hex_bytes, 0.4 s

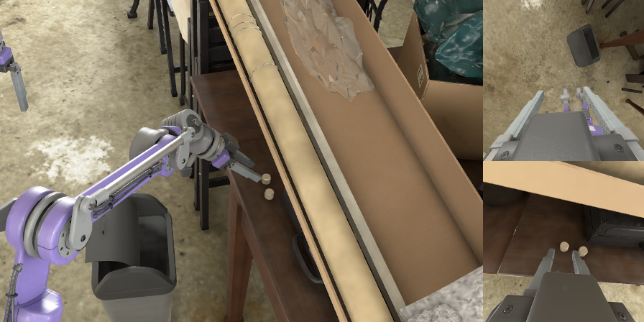R 84 987 928, 68 71 21, 29 0 -96, 36. L -467 830 954, 0 100 0, 98 0 -18, 80. Camera 1855, 4 72 70, 100 -6 0

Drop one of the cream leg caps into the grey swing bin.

8178159AE8008008008CE800800800800800800000
